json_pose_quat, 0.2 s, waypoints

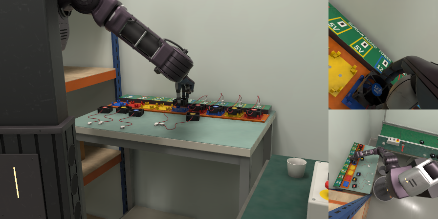R 446 -416 51, 0 0 -100, 93 -37 0, 45, tips 13 9 105, 20 66 106, 6 66 105, -9 36 47, -19 35 43. Base. Camera -962 -442 379, 97 7 -25, 6 -100 -3
{"arm": {"position": [0.446, -0.416, 0.051], "rotation": [0.000, -0.828, -0.560, -0.002], "gripper": 0.045, "thumb": [0.013, 0.009, 0.105], "index": [0.020, 0.066, 0.106], "middle": [0.006, 0.066, 0.105], "ring": [-0.009, 0.036, 0.047], "little": [-0.019, 0.035, 0.043]}, "base": [0.000, 0.000, 0.000]}

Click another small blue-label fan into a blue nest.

{"arm": {"position": [0.446, -0.416, 0.044], "rotation": [-0.002, -0.829, -0.560, -0.002], "gripper": 0.030, "thumb": [0.014, 0.030, 0.102], "index": [0.019, 0.056, 0.104], "middle": [0.005, 0.055, 0.103], "little": [-0.018, 0.035, 0.043]}}
